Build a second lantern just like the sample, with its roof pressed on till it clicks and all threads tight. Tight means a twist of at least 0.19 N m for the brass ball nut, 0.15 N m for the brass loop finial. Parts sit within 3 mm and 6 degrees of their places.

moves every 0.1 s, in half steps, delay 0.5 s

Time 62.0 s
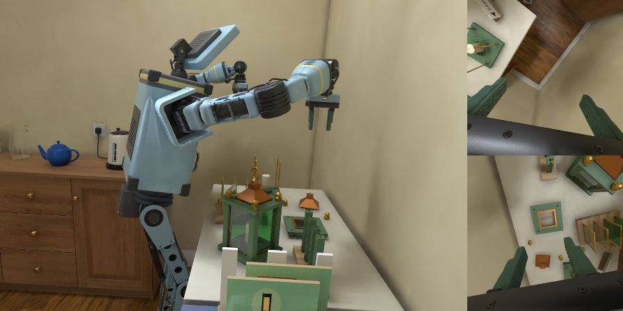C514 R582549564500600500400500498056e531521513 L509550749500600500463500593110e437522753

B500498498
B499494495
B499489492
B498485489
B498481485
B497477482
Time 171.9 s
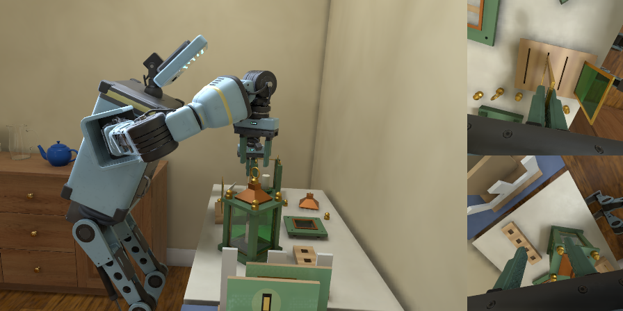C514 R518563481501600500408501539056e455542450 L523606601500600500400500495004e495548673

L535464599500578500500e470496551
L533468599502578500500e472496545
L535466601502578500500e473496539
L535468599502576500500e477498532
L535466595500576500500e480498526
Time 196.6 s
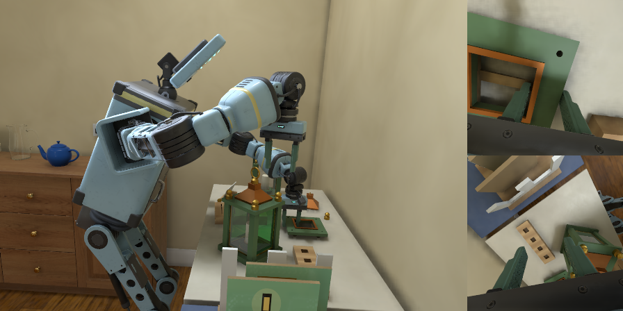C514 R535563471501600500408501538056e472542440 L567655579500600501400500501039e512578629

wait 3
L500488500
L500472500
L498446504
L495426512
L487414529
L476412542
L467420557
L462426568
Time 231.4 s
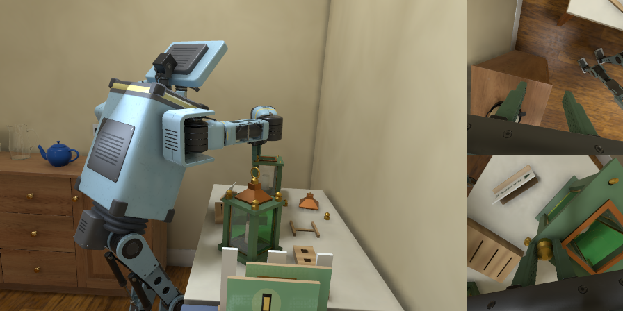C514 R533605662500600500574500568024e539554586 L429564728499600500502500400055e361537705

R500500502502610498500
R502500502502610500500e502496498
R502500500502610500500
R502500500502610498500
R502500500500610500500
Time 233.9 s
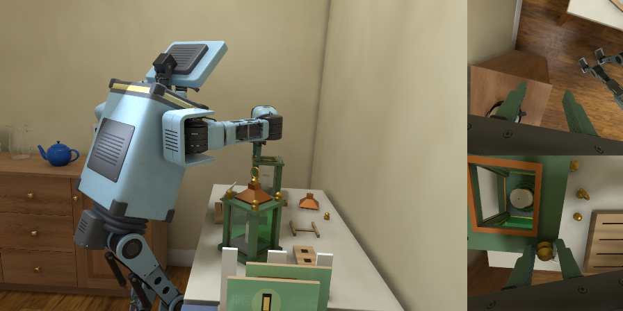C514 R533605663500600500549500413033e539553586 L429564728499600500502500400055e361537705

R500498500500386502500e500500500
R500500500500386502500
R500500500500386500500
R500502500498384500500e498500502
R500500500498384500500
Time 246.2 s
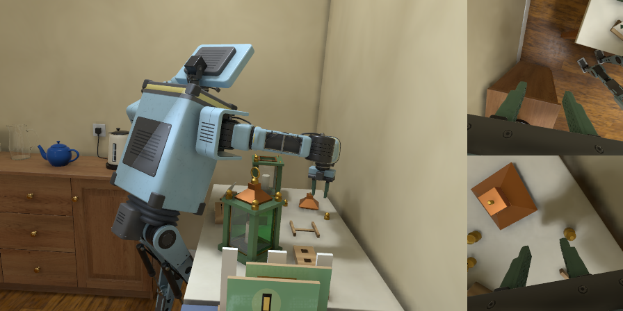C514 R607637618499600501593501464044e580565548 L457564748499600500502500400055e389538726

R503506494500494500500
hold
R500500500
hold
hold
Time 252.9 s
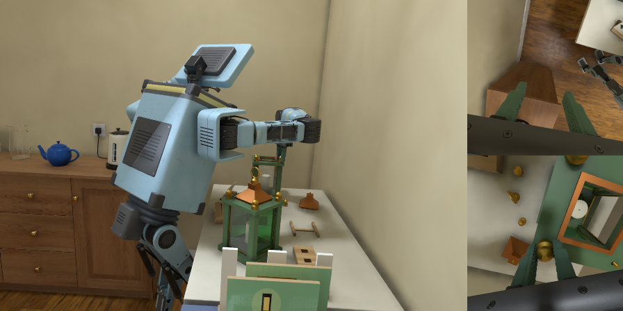C514 R563605662500600501453499588024e577554585 L457564748499600500502500400055e389538726

R500500500500616500500e500496500
R500500502500618502500
R500500502500616502500
R500500502500616500500e500494498
R502500502500616500500
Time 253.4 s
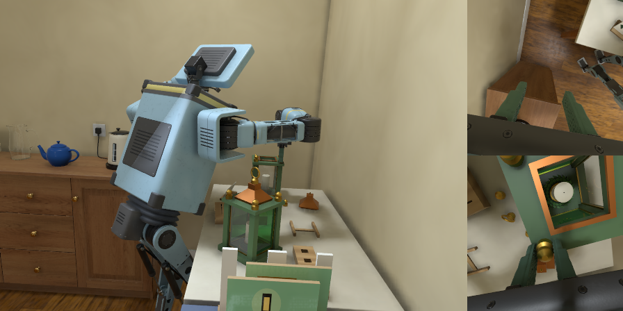C514 R563605662500600501520499598024e577553585 L457564748499600500502500400055e389538726

R502500502502616500500
R502498502502618500500e500494498
R502498502502618500500
R502498502500618500500
R502498502500618500500e500494500
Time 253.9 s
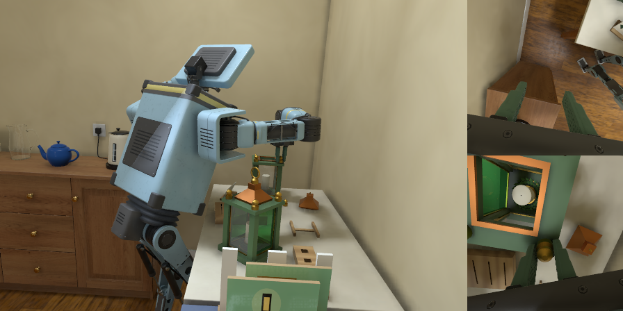C514 R563606661500600500596500527024e576552586 L457564748499600500502500400055e389538726

R504498502502618500500
R504498502502616500500
R504498502502618500500e500492498
R504498502502618500500
R504498502500616500500
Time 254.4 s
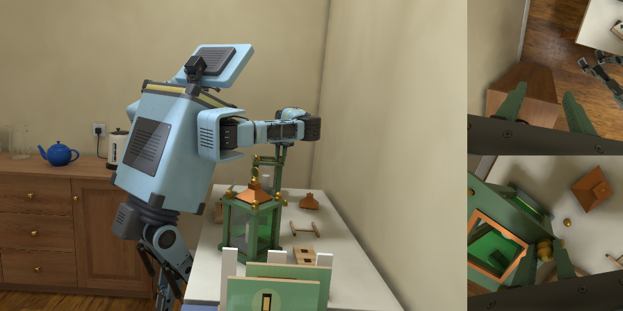C514 R563606662500600500569500427024e576552586 L457564748499600500502500400055e389538726

R504498500500606500500e500494498
R504498500500586498510
R504498500500530498509
R502498500500468500500
R500498500500422500500e500500500
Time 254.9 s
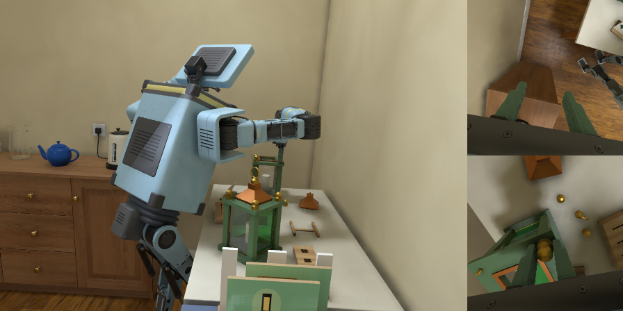C514 R563606662500600501458500409024e576551586 L457564748499600500502500400055e389538726

R500500500500398500500
R500500500500388500500
R500502500500388500500e500502500
R500500500500388500500
R500498500500388498500
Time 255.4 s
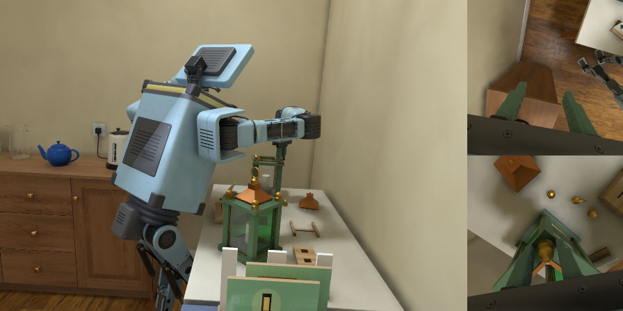C514 R563605662500600501444501417033e576550586 L457564748499600500502500400055e389538726

R500502500500388498500
R500500500500388500500e500500500
R500500500500388500500
R500498500500386500500
R500500500498388498500e500502502
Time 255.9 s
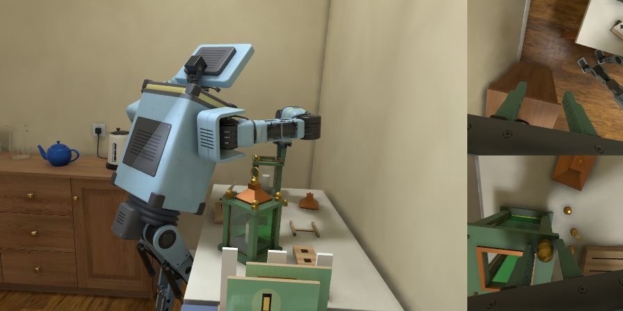C514 R563605662500600501551501414033e576551585 L457564748499600500502500400055e389538726

R500500500500388498500
R500500500500386500500
R500500500500388500500e500500500
R500502500500390498500
R500500500500388498500
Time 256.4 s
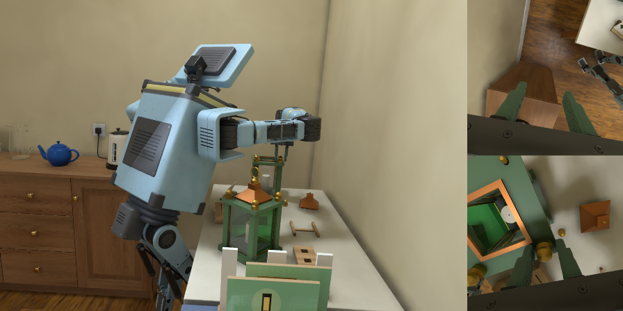C514 R563605662500600501600500490033e577552585 L457564748499600500502500400055e389537726

R500500500500388500500e500502500
R500500500498388500500
R500500500500386498500
R500500500500386498500e500500500
R500500500500388500500
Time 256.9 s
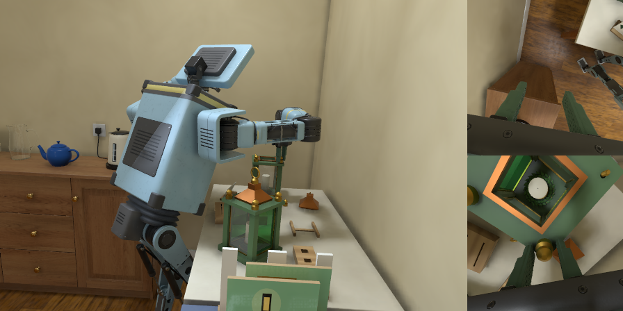C514 R563605662500600501549499587033e577553585 L457564748500600500502500400055e389538726

R500498500500390500500
R500500500500398500500e500500500
R500500500500418500487
R500500500500474500500
R500500500500534500500
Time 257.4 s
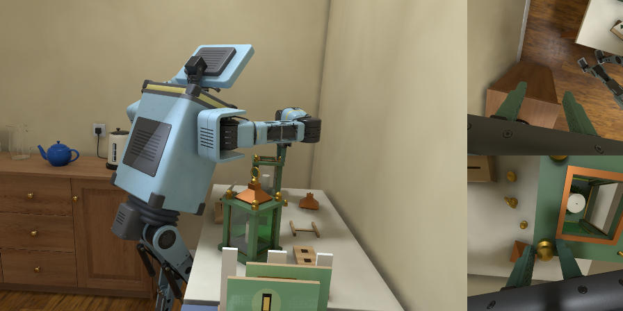C514 R563605662500600501450499586033e577553586 L457564748499600500502500400055e389538726

R502500500500578500500
R502500500500602500500e500494500
R502500500500612500500
R502500500500612500500
R502500500500612500500e500496500
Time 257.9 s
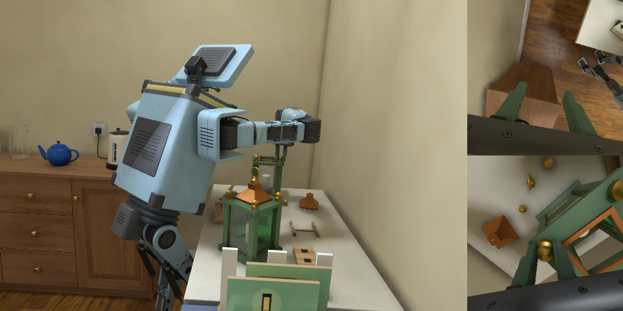C514 R563605662500600501418500558024e577554586 L457564748499600500502500400055e389538726

R502500500500612500500
R502500500500614500500
R502500500500612500500e500494498
R502500502500612500500
R502500502500612500500
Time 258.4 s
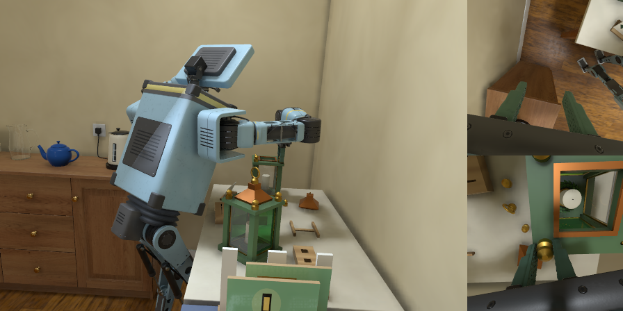C514 R563605662500600501494499600023e577554586 L457564748499600500502500400055e389538726

R502500502502612500500e500494500
R502500502502612500500
R502498502500614500500
R502498502500612500500e500496500
R502498502502612500500
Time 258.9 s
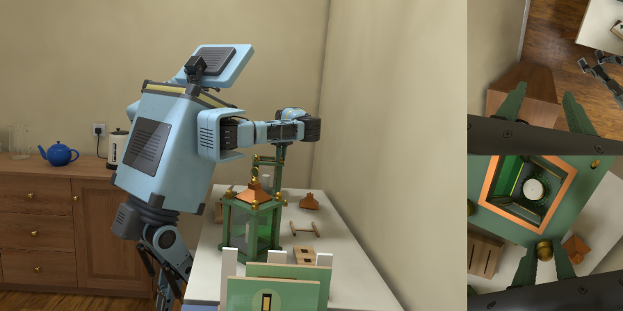C514 R563605662500600500583500555023e576553586 L457564748500600500502500400055e389538726

R502498502502612500500e500492498
R502498502502612500500
R502498502502614500500
R504498502502614500500e500494500
R504498502500612500500
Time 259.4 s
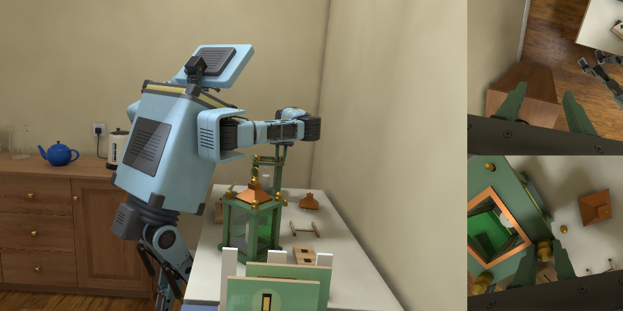C514 R563605662500600500590500456023e576552586 L457564748499600500502500400055e389538726

R504498502500612500500
R504498502502612500500e500492498
R504498500502604500500
R504498500500588500500
R504498500500552498500
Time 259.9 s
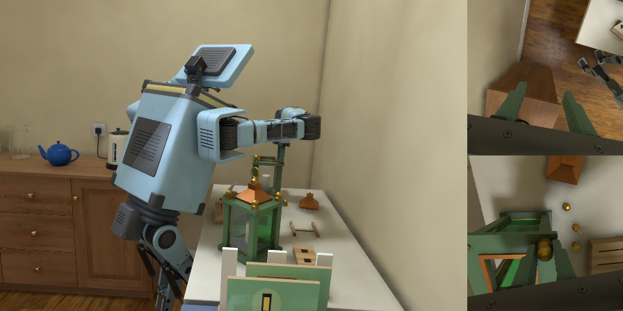C514 R563605662500600500497500400023e576551586 L457564748499600500502500400055e389538726

R504498500500518498500
hold
hold
R500500500500500500500
hold
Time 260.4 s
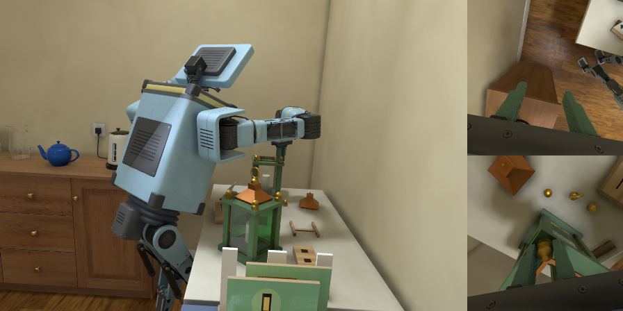C514 R563605662500600501426500433024e576550585 L457564748499600500502500400055e389538726

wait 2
R502500500500472500510
R502498500500444500509
R502498500500418500500
R500500500500398498500e500500500
R500500500500388498500
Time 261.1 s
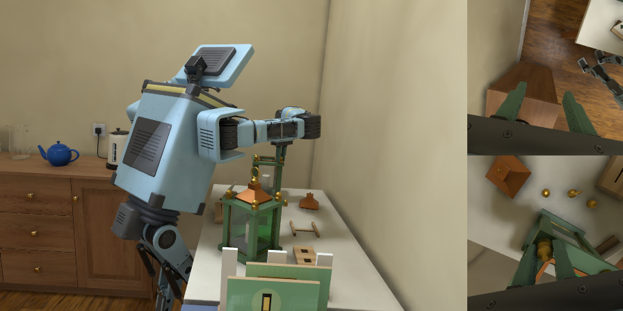C514 R563605662500600501423501436024e576550586 L457564748499600500502500400055e389538726

R500500500500388500500
R500502500500388500500e500504500
R500500500500390500500
R500498500500388500500
R500502498498386498500e500502502
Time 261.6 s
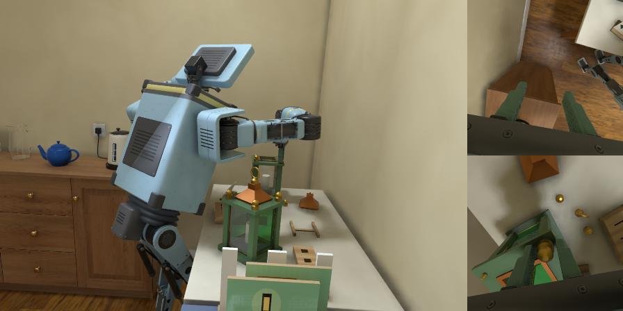C514 R563605662501600501481501402033e576551585 L457564748499600500502500400055e389538726

R500500500500388498500
R498498500500388500500
R500500500500388500500e500500500
R500502500500388498500
R500500500500388498500
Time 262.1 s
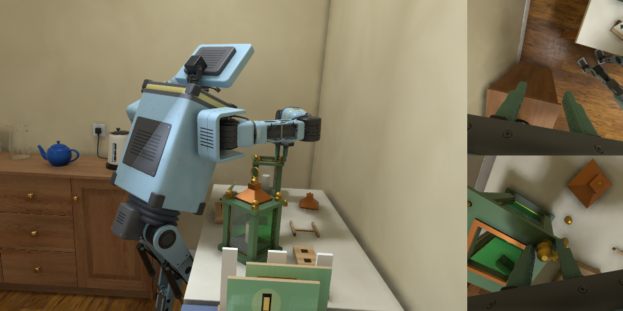C514 R563605662500600501575501434033e577552585 L457564748499600500502500400055e389537726

R500500500498388500500
R500500500498388500500e498498504
R500500500500388500500
R500498500502388498500
R500500500500388498500
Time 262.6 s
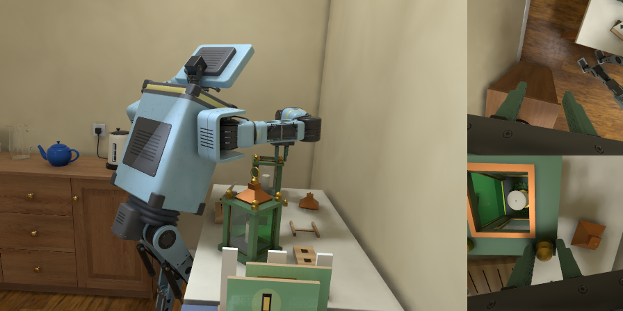C514 R563605662500600501595499531033e577552585 L457564748499600500502500400055e389538726

R500500500500388500500e500498502
R500500500500386500500
R502500500500388500500
R500498500500390498500e500500498
R500500500500398498500
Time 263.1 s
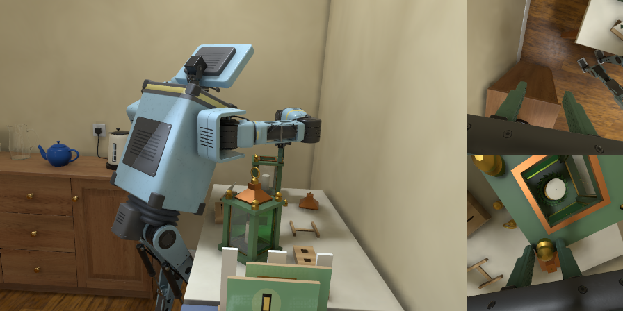C514 R563605662501600501511499599033e577554585 L457564748499600500502500400055e389538726

R500500500500416500488
R500502500500474500500
R502500500500534500500
R502500500500578500500e500494500
R502500500500602500496
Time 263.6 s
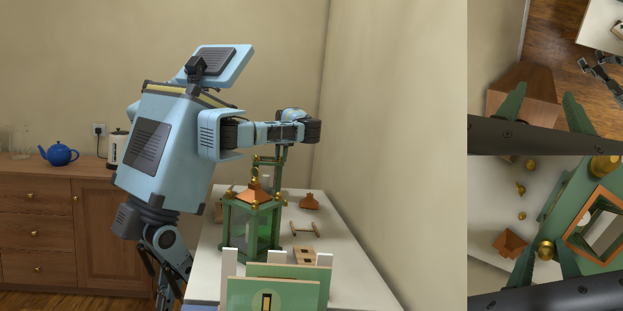C514 R563605662501600501421500561033e577554585 L457564748500600500502500400055e389538726

R502500500500612500500
R502500500500614500500e500494498
R502500500500614500500
R502500500500612500500
R502500500500610500500e500496500
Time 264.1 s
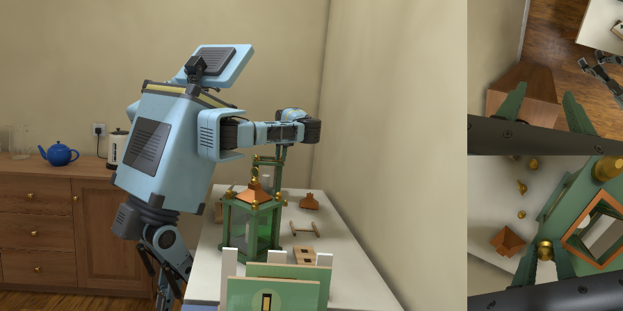C514 R563605662500600501436499577024e577554585 L457564748499600500502500400055e389538726

R500500500500612502500
R500500500500614500500
R502500500500612500500e500494500
R502500500500612500500
R502500500502612500500
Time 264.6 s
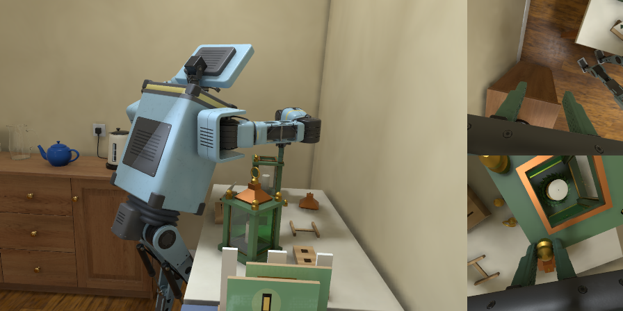C514 R563605662500600501535499594024e577554586 L457564748499600500502500400055e389538726

R502500502502612500500e500494498
R502500502500612500500
R502500502500614500500
R502500502500614500500e500496498
R502500502502612500500
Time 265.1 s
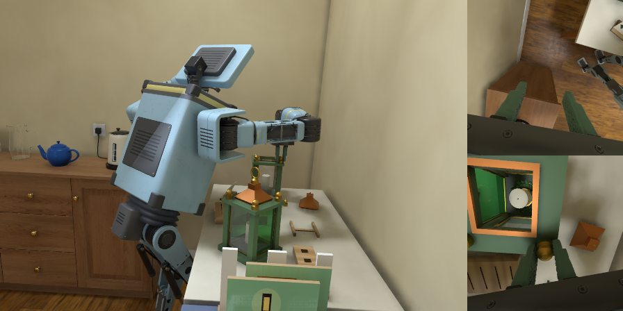C514 R563605662500600501600500507024e577553585 L457564748500600500502500400055e389538726

R502500500502612500500
R502500500502614500500e500492500
R502500500500612500500
R502500500500612500500
R502500500500612500500e500494500
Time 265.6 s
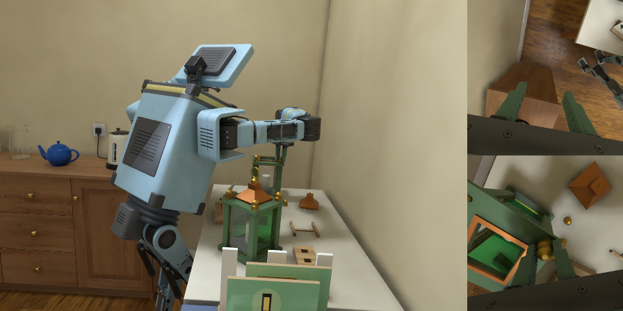C514 R563605662500600501556500417024e576552586 L457564748499600500502500400055e389538726

R502500500500602500500
R502500500500582500510
R502500500500526500509
R500500500500464500500
R500500500500416500500e500500498
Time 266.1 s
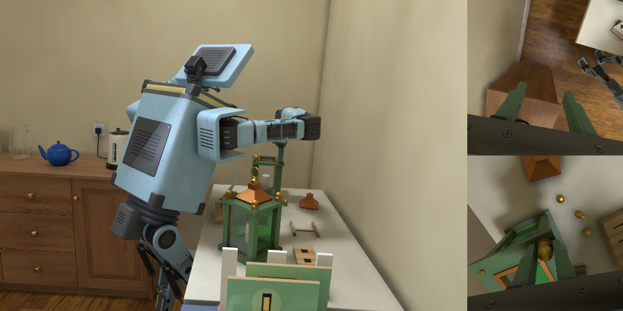C514 R563605662500600501456501410024e576551586 L457564748499600500502500400055e389538726

R500500500500390500500
R500500500500382500500
R500502500500382500500e500502500
R500500500500380498500
R500498500500380498500
